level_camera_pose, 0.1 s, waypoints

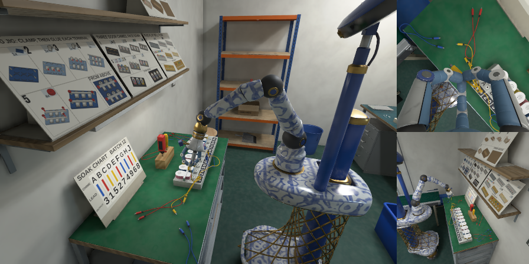R -48 604 865, -29 93 -24, -13 21 97, 1, tips 0 -9 130, 8 2 134, -9 2 133. Base. Camera 837, 0 43 90, 100 0 0
R488651466471593476487521597001t500500500i500500500m500500500 B500500500

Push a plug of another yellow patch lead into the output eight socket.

R491642474471594484471507595000t500502498i490497492m512496492
